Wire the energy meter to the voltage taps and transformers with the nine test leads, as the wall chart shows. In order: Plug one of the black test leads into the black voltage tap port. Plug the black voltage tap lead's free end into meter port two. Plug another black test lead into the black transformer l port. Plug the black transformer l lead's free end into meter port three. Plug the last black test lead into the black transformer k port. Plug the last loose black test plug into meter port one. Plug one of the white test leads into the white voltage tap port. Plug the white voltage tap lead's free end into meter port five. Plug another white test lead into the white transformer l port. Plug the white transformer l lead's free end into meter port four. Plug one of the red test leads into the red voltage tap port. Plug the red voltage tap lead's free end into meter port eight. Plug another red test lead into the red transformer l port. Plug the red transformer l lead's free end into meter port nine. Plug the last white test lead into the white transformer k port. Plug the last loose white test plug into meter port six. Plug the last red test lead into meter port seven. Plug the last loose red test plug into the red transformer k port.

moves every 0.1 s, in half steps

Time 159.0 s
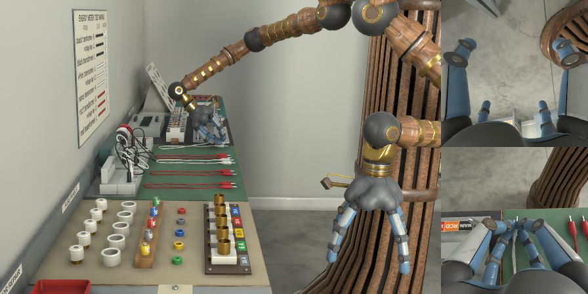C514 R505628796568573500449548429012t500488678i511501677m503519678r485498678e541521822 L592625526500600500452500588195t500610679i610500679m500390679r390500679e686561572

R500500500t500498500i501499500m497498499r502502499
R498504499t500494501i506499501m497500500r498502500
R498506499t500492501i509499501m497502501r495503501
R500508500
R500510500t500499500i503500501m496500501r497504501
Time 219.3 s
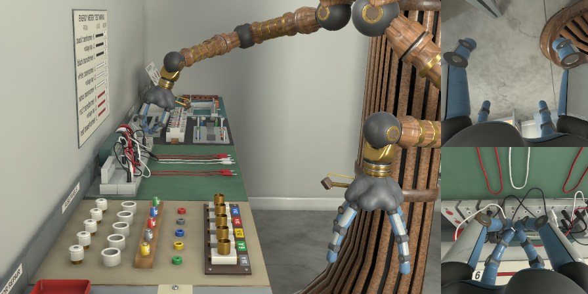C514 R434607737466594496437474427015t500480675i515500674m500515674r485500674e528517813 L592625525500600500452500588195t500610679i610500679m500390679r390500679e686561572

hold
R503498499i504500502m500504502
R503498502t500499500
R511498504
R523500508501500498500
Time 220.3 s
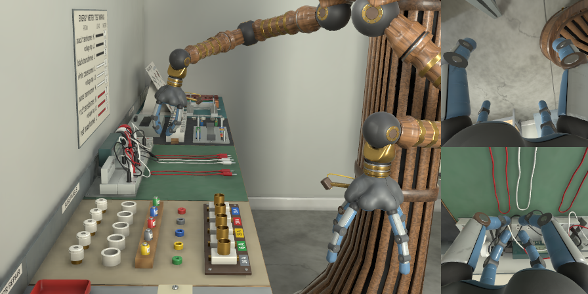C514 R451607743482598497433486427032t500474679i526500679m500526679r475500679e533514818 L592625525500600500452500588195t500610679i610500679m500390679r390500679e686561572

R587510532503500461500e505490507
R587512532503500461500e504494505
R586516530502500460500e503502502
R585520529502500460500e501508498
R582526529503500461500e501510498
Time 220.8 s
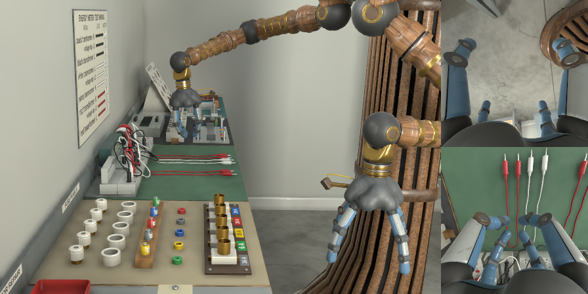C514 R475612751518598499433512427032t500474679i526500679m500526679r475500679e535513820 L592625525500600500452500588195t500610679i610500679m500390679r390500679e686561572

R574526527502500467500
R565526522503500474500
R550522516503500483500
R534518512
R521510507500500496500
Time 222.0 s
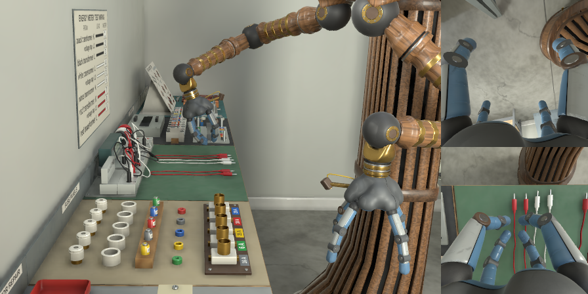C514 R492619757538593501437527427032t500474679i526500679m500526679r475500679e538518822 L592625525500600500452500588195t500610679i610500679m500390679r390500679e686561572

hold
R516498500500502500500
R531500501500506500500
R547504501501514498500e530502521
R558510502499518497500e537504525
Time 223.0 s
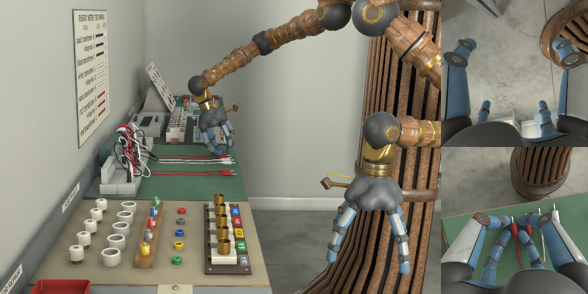C514 R508631757540591494426528439032t500474679i526500679m500526679r475500679e550525827 L592625525500600500452500588195t500610679i610500679m500390679r390500679e686561571

R501520498
R503508499
hold
Rr498502501
Rt500503500i497500500m499499501r502501501
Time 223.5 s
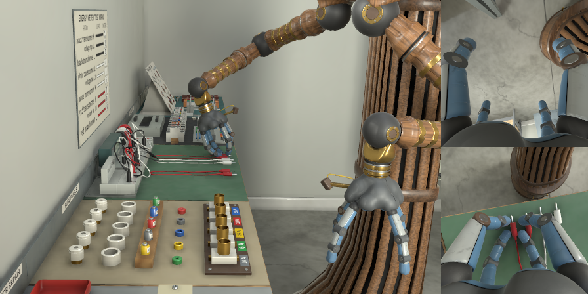C514 R508632757539592495426528439031t500474679i526500679m501525678r475499678e550527826 L592625525500600500452500588195t500610679i610500679m500390679r390500679e686561571

Rt500505500i495500500m499496501r504501501
R505504498t500505500i495500500r504501500
Rt500505500i495500500m499495500r505501500
Rt500505500i495500500m499498500r500501500
R504504500t500505500i494500500m499501500
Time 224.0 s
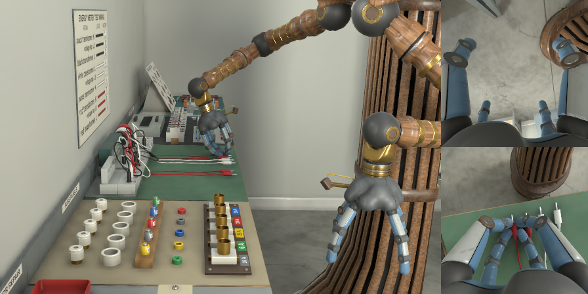C514 R508632757539592495426528439018t500482679i519500679m501520679r480498679e550527826 L592625525500600500452500588195t500610679i610500679m500390679r390500679e686561571

Rt500505500i494500500
Rt500501499i494500499
Rt500502498i496500497m499495498r504501498
Rt500504497i495500495m499491496r508501496
Ri496500497r507501497
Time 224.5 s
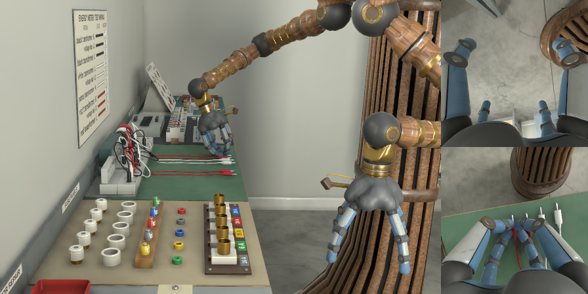C514 R508633757540592495426528439013t500486678i511500676m502518677r481498677e550527826 L592625525500600500452500588195t500610679i610500679m500390679r390500679e686561571

Rm498494498
R504502497
Rr506502498
R503504499
hold
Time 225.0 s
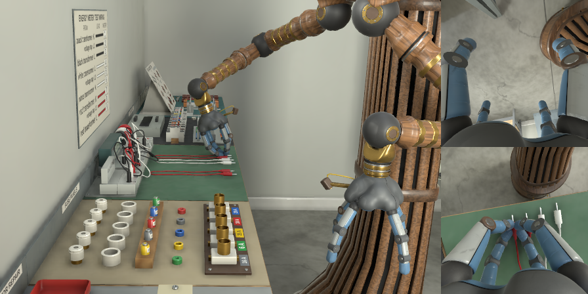C514 R508633757540592495426528439012t500486677i511500676m502518678r482498678e549527826 L592625525500600500452500588195t500610679i610500679m500390679r390500679e686561571

hold
hold
hold
R504498497
R504490497
R504480493499500497500
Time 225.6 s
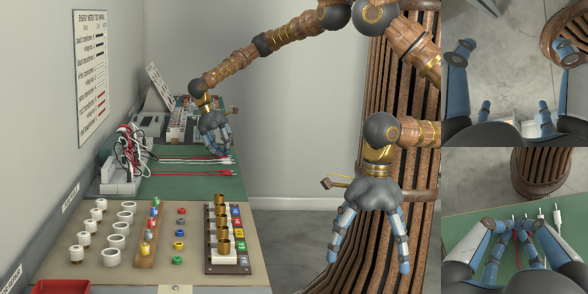C514 R508632756540592495426528439011t500487677i511500676m502518678r482498678e549527826 L592625525500600500452500588195t500610679i610500679m500390679r390500679e686561571

R504470489500498496500t500501500i501500500m498497498r502502498
R505470478499496493500i500499500r503502498e476486489
R506476469498496492500
R504488477498498495500t500499500i501499500m498498499r502502499
R502496492
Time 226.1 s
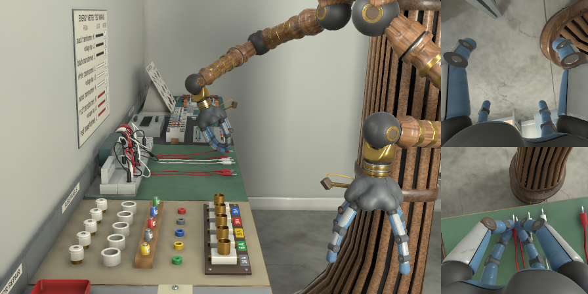C514 R509626751545589495430532437012t500487677i511501677m502518678r482498678e545525824 L592625525500600500452500588195t500610679i610500679m500390679r390500679e686561571

hold
hold
R504504493
R507510483499498497500t500501500
R506512485500498496500
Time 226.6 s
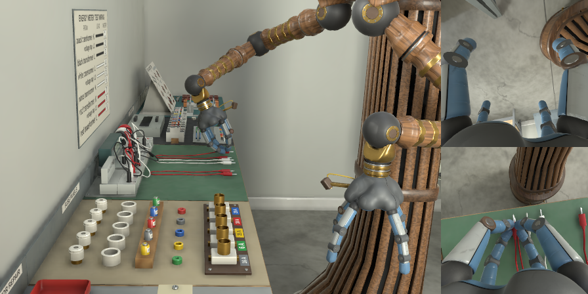C514 R510627749546589495430532436013t500486677i512500676m502518678r482498678e544526823 L592625525500600500452500588195t500610679i610500679m500390679r390500679e686561572

R502512492
hold
R503502499
hold
hold
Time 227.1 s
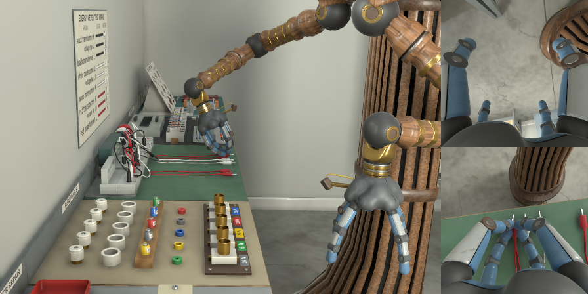C514 R510629748547588495431533436012t500486678i512500676m502518678r482498678e543527821 L592625525500600500452500588195t500610679i610500679m500390679r390500679e686561572

R499500502499500490500
R495502502496500477500t500499500i501500500m498498499r501502499
R493506501497500473500t500496500i505500501m498500500r499502500
R493508501498500474500t500494501i508500502m498502501r498502501
R493510501498500478500t500494501m498503501r497503502
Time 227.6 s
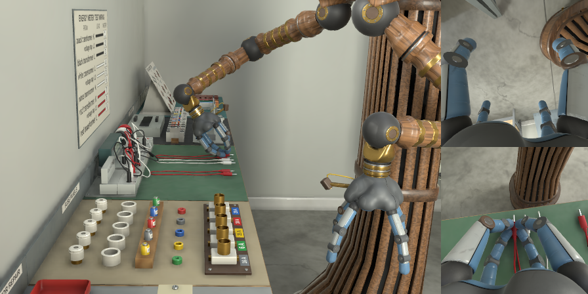C514 R509629748562578493438544435016t500483678i516500677m503518678r482497677e537531815 L592625525500600500452500588195t500610679i610500679m500390679r390500679e686561571

R496510500499500486500t500499501i501500501m497501501r498503501
R500508500499500493500t500505499i495500498m498495498r504502498
Rt500509497i489500495m499489495r510501495
Rt500499500i501500501m499499500r501501501
R502496501i504500502r500502501
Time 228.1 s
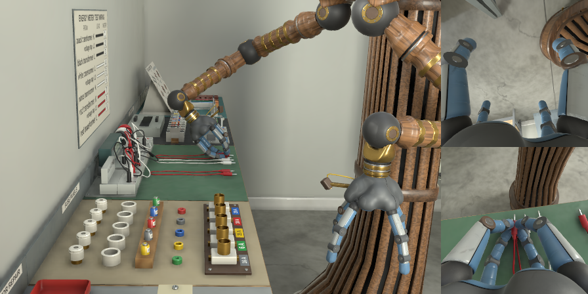C514 R508631748568573492441548435014t500484678i515500677m501518678r481498678e534534811 L592625525500600500452500588195t500610679i610500679m500390679r390500679e686561572

R502494501t500496501i505500502m498501501r500503501
R502490501t500499501i502500501r501502500e495488502
R503484504t500505498i493500497m499492496r508501496
R501478507t500512494i483500491m499482490r518500490
R497474514t500517489i475500484m499473483r527501483
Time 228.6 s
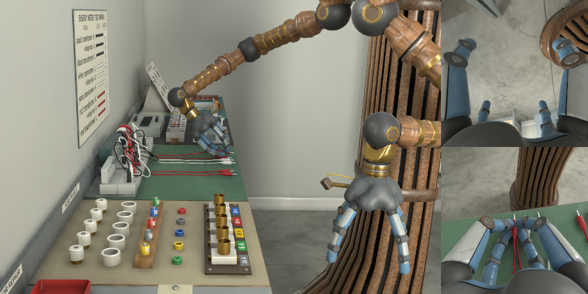C514 R508627749568573493441548435012t500486677i513500676m502517678r483498678e534531813 L592625525500600500452500588195t500610679i610500679m500390679r390500679e686561572

R491470520t500515490i477500485m498474483r527502482
R484470525t500512492i481500487r526504482
R481474526m497475484
R488484518t500506497i489500493m496482489r519505488
Rt500505497i490500494m496483490r518505489
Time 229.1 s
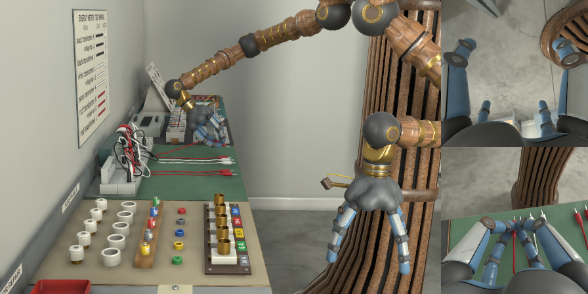C514 R504621754568573492441548435007t500489675i510500675m503515677r484497677e534527815 L592625525500600500452500588195t500610679i610500679m500390679r390500679e686561572

hold
Rm495483490r518506489
hold
Rt500506496i489501493m495482488r519506488
R500496500t500507496i488501493m495481488r520507487
R496486503r521507487
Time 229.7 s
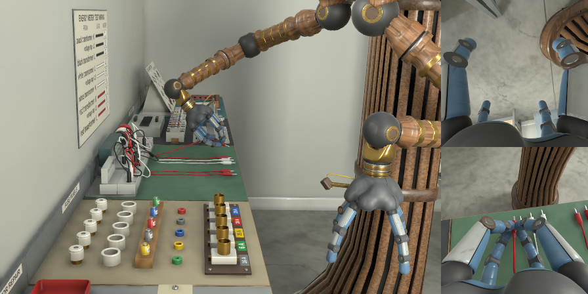C514 R504620755568573493441548435007t500488675i511500675m503515677r484497677e534527815 L592625525500600500452500588195t500610679i610500679m500390679r390500679e686561572

R488474505i487500492m494480487
R473464512500500504500t500508496r522507486
R453460519501498510500i486500491m494479486r523507485e484464500
R438462525501498519500t500508495m494478486e486458504
R430464527501496528500i485500491m493478485r524508484e498458512
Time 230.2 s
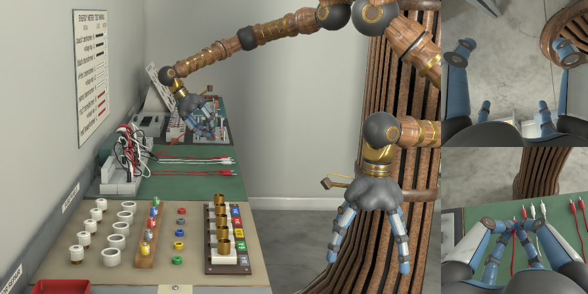C514 R491611759560580494437542435007t500488675i511500675m502515677r484497677e532520816 L592625525500600500452500588195t500610679i610500679m500390679r390500679e686561572

R429468529501496535500t500509494i484500490m493476484r526508483e509458521
R431472526502496538500t500510493i483500488m493474482r527508481e512464520
R429474525502496538500t500510494i483500489e514470519
R429476525502496538500e516472520
R429480525500498537500e517480519
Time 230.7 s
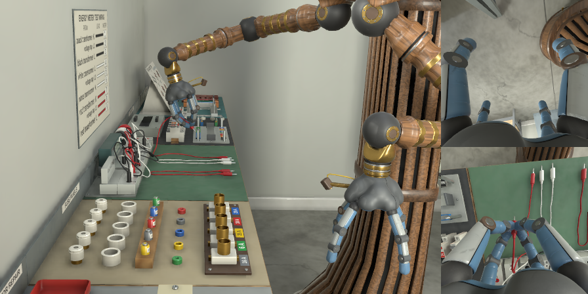C514 R470605767529596497429520432007t500489675i510500675m502515677r484497677e535510821 L592625525500600500452500588195t500610679i610500679m500390679r390500679e686561572

R427482524500498537500m493474481e518484517
R426484526501496539500e518488517
R429484525501496539500
R431486526502496538500
R428488527502496538500t500509494i484500490m492474482r527509481
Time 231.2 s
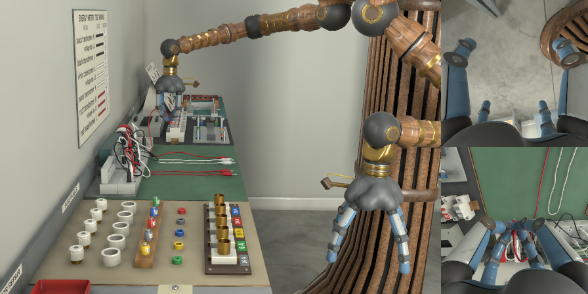C514 R448601774495600499429496430007t500489675i510500675m502515677r484497677e539508825 L592625525500600500452500588195t500610679i610500679m500390679r390500679e686561572

R428492527501496539500e520506513
R428494527501498539500
R429498529501498539500
R428506531500496537500
R425520532500496532500e505534496
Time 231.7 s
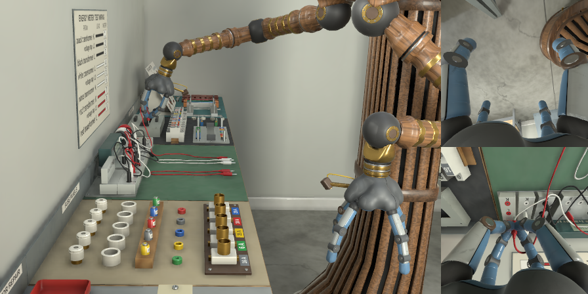C514 R426601782463593498437473427007t500489675i510500675m502515677r484497677e544512827 L592625525500600500452500588195t500610679i610500679m500390679r390500679e686561572

R427536528502498526500t500512492i480500486m498476484r526503483
R447548521500500516500
R471554511
R488544505
R497532501
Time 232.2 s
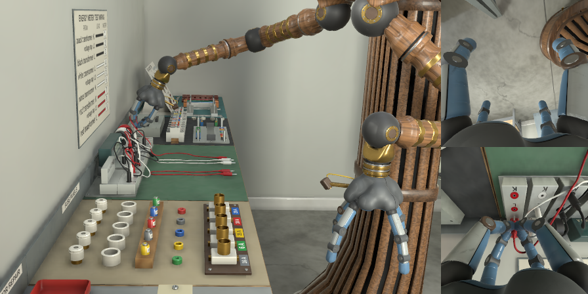C514 R415612786454589498440468427006t500489675i510500675m503515677r484497677e542522823 L592625526500600500452500588195t500610679i610500679m500390679r390500679e686561572

R503516499t500510494i483500489m497479487r522503486
Rt500507497i488500493m497484491r518503490
Rt500507496m497484490
Rm497483490
Ri487500492
hold
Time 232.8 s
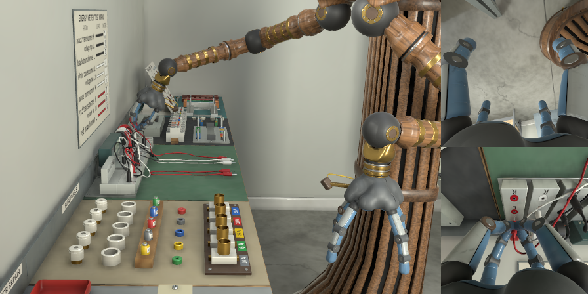C514 R415614786454589498440468427007t500488675i510500675m503515677r484497678e542523822 L592625525500600500452500588195t500610679i610500679m500390679r390500679e686561572

R503500499
R503504499502500497500
R504510500504502493500e479488488
R503512499e485496490
R502510497501500498500e495506493
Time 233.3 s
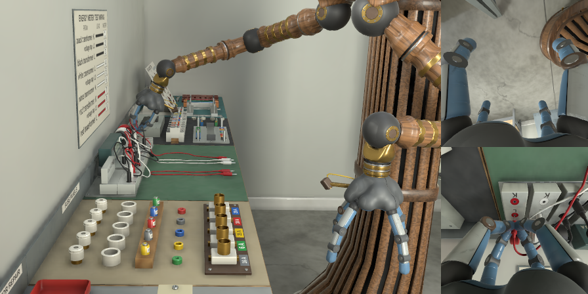C514 R415617786457590500438471427007t500488675i510500675m503515677r484497678e539522821 L592625525500600500452500588195t500610679i610500679m500390679r390500679e686561572

R504510497e496504495
R502508501e496504495
hold
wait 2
R503502499
R503506499
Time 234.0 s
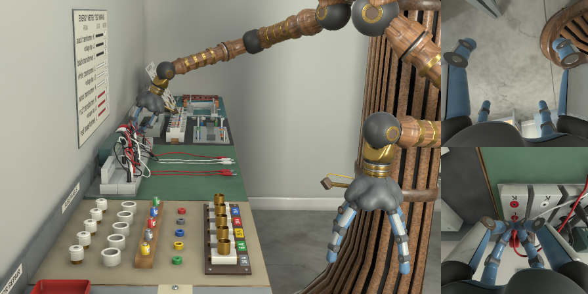C514 R415618786457590500438471427007t500488675i510500675m503515677r484497678e539523820 L592625525500600500452500588195t500610679i610500679m500390679r390500679e686561572

R503510499t500509495i486500491m497481489r520503488
R502512501t500510494i483500489m497478487r523503486
R502514501t500512492i481500487m497476484r525503483
R503514499t500513492i480500486m498475483r527503483
R503516499
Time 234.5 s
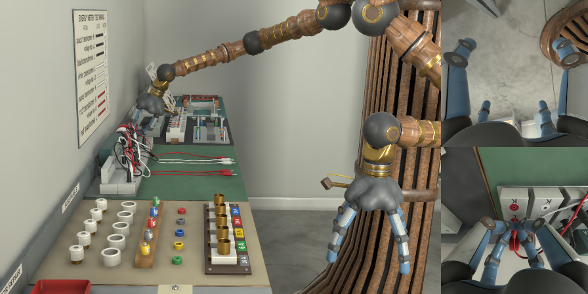C514 R415620786457590500439471427006t500489675i510500674m502515677r484497677e539525820 L592625525500600500452500588195t500610679i610500679m500390679r390500679e686561572

R502518501502500501500
R502518501
hold
hold
R502510501t500510494i483500489m498478486r523503485
R502506501t500499499i497500497m498492494r509503493
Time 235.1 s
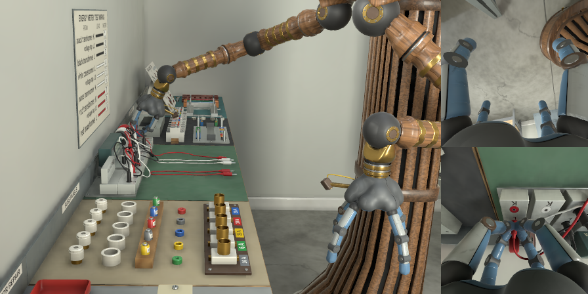C514 R415622786456590501439471426006t500489675i510500674m502515677r484497677e539526819 L592625525500600500452500588195t500610679i610500679m500390679r390500679e685561571

R502504501t500486503i514500503m498508500r493503500
R503502499t500482504i519500505m498514502r487503502
R504496500t500483504i521500505m497515503r486504502
R506486501i510500503m498513503r491502502
R505480498t500493502i505500501m498509502r497500501
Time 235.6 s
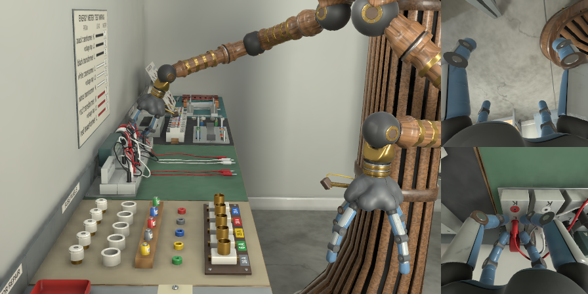C514 R416621787457590501439471426041t500469679i530500679m500530679r470501679e540525820 L592625525500600500452500588195t500610679i610500679m500390679r390500679e686561572

R505472496t500502501i498500500m500500501r503500500
R510456494t500505498i494500497m500494497r506500497
R518444492t500516492i479500489m501478489r521500489e508466518
R540444481499502493500t500502500i499500500m500499500r501500500
R564454471497504485500t500509496i489500495m500489495r511500495
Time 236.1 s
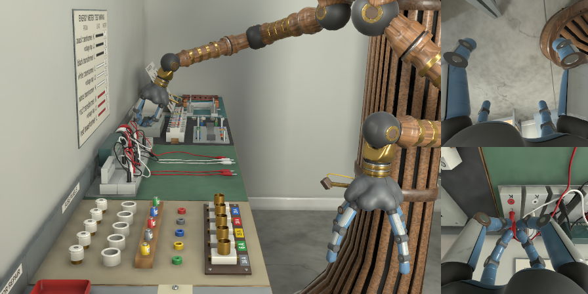C514 R423608783460591501437473427022t500478676i519500675m500520675r481500675e542518824 L592625525500600500452500588195t500610679i610500679m500390679r390500679e686561572

R579470461496506477500t500494504i509500506m500508506r491500506
R585488458497506469500t500503498i495500498m500495498r505500498e494470503
R588498457498506467500t500494503i508500504m500508504r492500504
R589504455496506466500
R589508455497508464500
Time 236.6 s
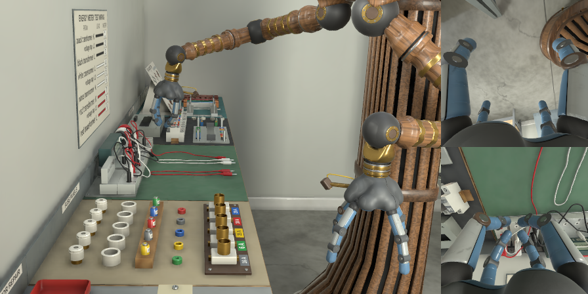C514 R447607772486599500427489432030t500475678i524500678m500524678r476500678e543513826 L592625525500600500452500588195t500610679i610500679m500390679r390500679e686561572

R589508455497508464500e482496488
R588510457496508466500e482498488
R588512457496506466500e483506486
R589518455497506464500e484516484
R588520457497508464500e485522482
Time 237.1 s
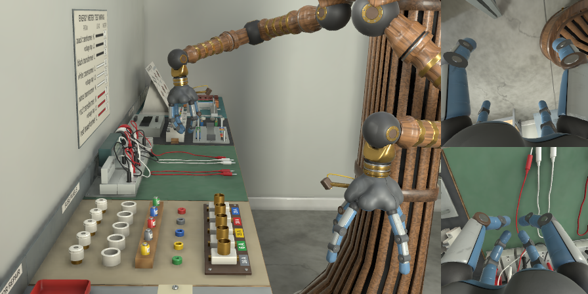C514 R471610760516599497423511438032t500474679i525500678m500526678r475500678e540514824 L592625525500600500452500588195t500610679i610500679m500390679r390500679e686561572

R585522458496508466500e488524484
R580524459497506469500
R569526465497504476500
R557522472499502486500
R543516480499502493500
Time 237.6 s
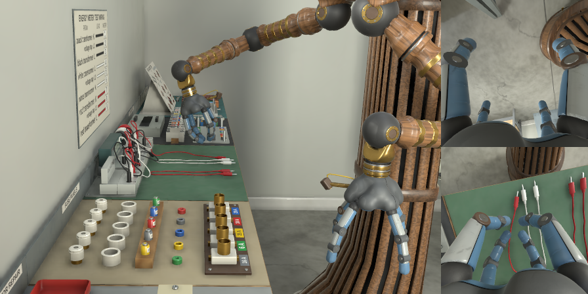C514 R490616750536593495424526441032t500474679i525500678m500526678r475500678e539521821 L592625525500600500452500588195t500610679i610500679m500390679r390500679e686561572

R529510489
R515506494
R505502498498500499500
hold
hold
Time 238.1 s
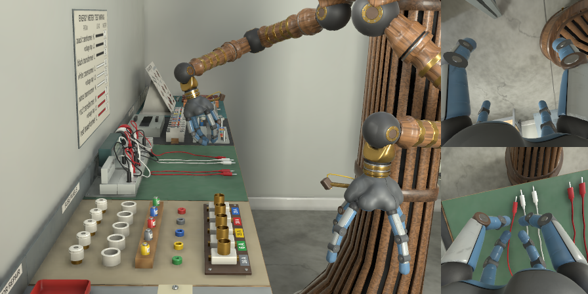C514 R493617749537593494424526441032t500474679i525500678m500526678r475500678e540522821 L592625525500600500452500588195t500610679i610500679m500390679r390500679e686561572

R511498497500500496500
R521498496498502492500
R523500496497506489500e499504497
R522502498497506485500
R525504496496508479500
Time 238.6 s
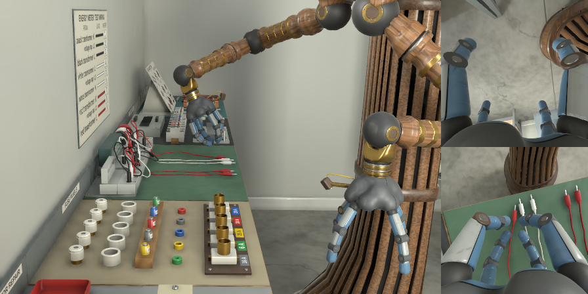C514 R498618748547588490425533443032t500474679i525500678m500526678r475500678e540523821 L592625525500600500452500588195t500610679i610500679m500390679r390500679e686561572

R528506495493510476500
R527514497494510474500
R525522496494510474500
R520534497494508478500
R512542500495506484500
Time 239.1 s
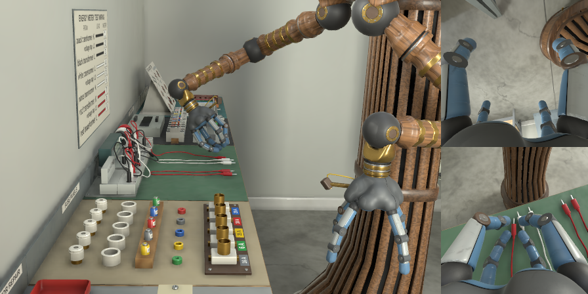C514 R504622747563576481429546447032t500474679i525500678m500526678r475500678e540532817 L592625525500600500452500588195t500610679i610500679m500390679r390500679e686561572

R507542499e490522481
R504538500501500498500
R502526501
R503516499t500502501i499500501m500498501r501500501
R502508501t500504501i496500501m500496501r504500501
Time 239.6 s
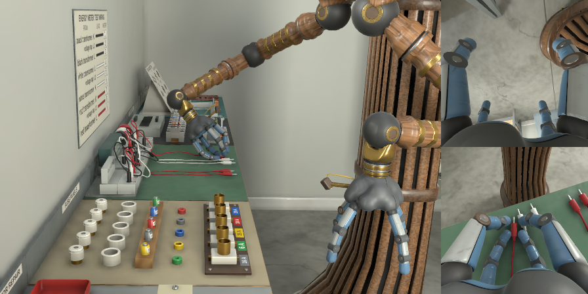C514 R505631747565573480430548448029t500475679i525500679m501524678r476499678e538537813 L592625525500600500452500588195t500610679i610500679m500390679r390500679e686561572

R503506499t500505500m500496501
Rt500506499i494500499m499495500r504501500
R504506500t500506499i494500499m499495500r505501500
Rt500505500i495500500m498500500r500502500
R505504498t500504500i495500500
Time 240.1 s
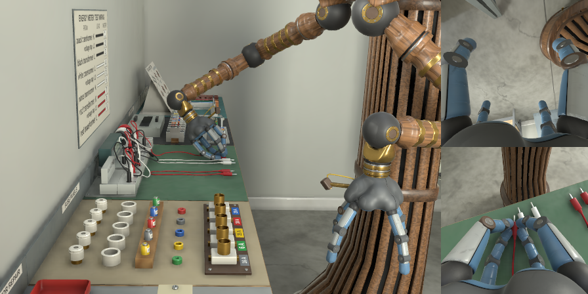C514 R505632747565573480430548448015t500484679i517500679m503518678r482498678e538537813 L592625525500600500452500588195t500610679i610500679m500390679r390500679e686561572

R505504498t500504500i495500500m497502500
Rt500500499i499500499m497500500r500502500
Rt500503498i495500497m497494498r505502498
Rt500504497i494500496m497492497r507502497
R505494498t500504498
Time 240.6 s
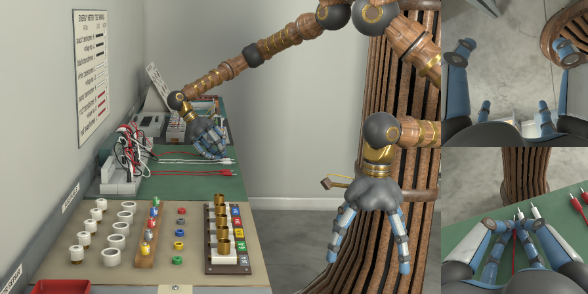C514 R505632747565573480430548448009t500488677i512501677m503516678r483497677e538538813 L592625525500600500452500588195t500610679i610500679m500390679r390500679e686561572

R505484498500498500500r506503498
R505478496500492500500
R506476494500486500500
R510476490500480500500
R513478484500474500500
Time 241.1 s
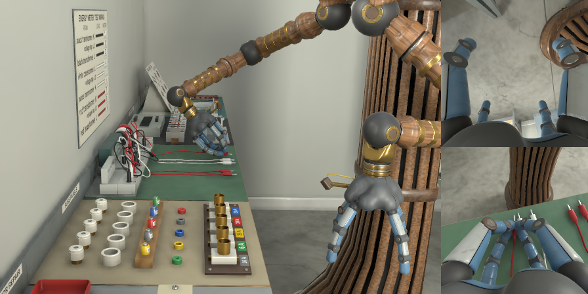C514 R507627745567573488437548439009t500489677i511501676m503517678r483497678e536535812 L592625525500600500452500588195t500610679i610500679m500390679r390500679e686561572

R515484481500474500500t500500501i500499500m497497499r502503499
R517490477500474500500e470490476
R519500478500478500500e473492478
R517508482500486500500
R510514490500494500500t500502498i496499498m497493496r506503497
